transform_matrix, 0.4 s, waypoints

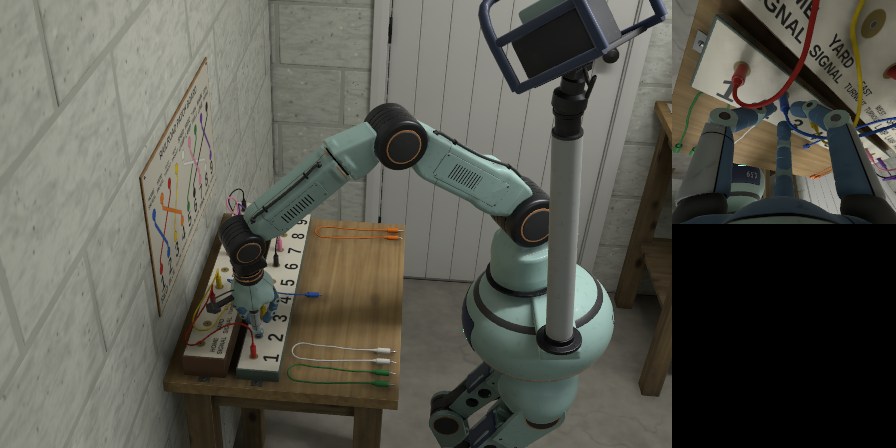R 517 189 75, -6 -19 -98, 19 -97 18, 21, tips 0 -21 147, 15 9 147, -15 9 147. Base. Camera 253 1469 1239, 7 -82 -57, -100 -9 2
matrix: 0.980 0.190 -0.057 0.517 0.176 -0.965 -0.193 0.189 -0.092 0.179 -0.980 0.075; gripper: 0.021; thumb: 0.000 -0.021 0.147; index: 0.015 0.009 0.147; middle: -0.015 0.009 0.147
base: 0.000 0.000 0.000

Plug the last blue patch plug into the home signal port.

matrix: 0.957 0.286 -0.057 0.512 0.272 -0.945 -0.180 0.184 -0.105 0.157 -0.982 0.152; gripper: 0.020; index: 0.015 0.009 0.146
